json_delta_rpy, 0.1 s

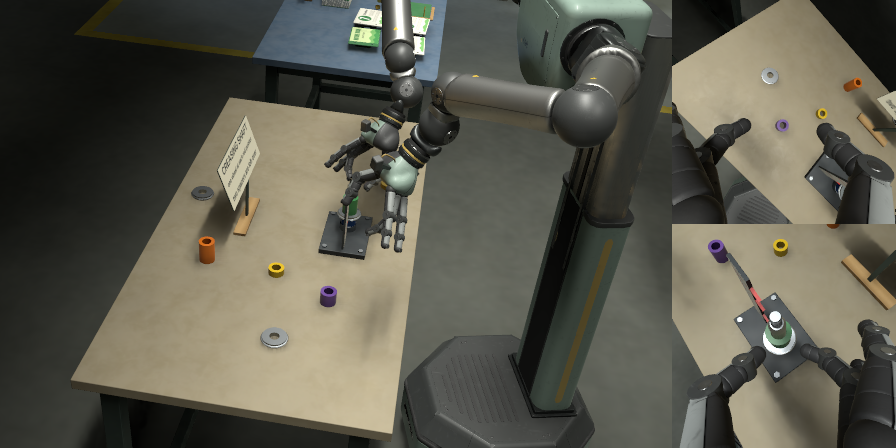R 495 2 986, 47 39 -79, 68 -73 4, 36, tips 0 -29 144, 23 81 144, 0 25 146, -23 81 144. L 547 322 1113, 59 11 -80, 43 -88 20, 70, tips 0 45 145, 23 -102 129, 0 -43 146, -23 -102 129. Base. Camera 813 1660 2065, -13 -80 -58, -99 11 7

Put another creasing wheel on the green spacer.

{"right": {"position": {"x": -1.4, "y": -19.8, "z": 13.6}, "rotation": {"roll": -0.2, "pitch": -0.1, "yaw": -2.5}, "grip": 0.46, "thumb": {"thumb_x": 0.0, "thumb_y": -3.6, "thumb_z": 0.5}, "index": {"index_x": 0.0, "index_y": 3.2, "index_z": -2.3}, "middle": {"middle_x": 0.0, "middle_y": 3.8, "middle_z": 0.4}, "ring": {"ring_x": 0.0, "ring_y": 3.2, "ring_z": -2.3}}, "left": {"position": {"x": -0.3, "y": 0.1, "z": 0.1}, "grip": 0.56}}
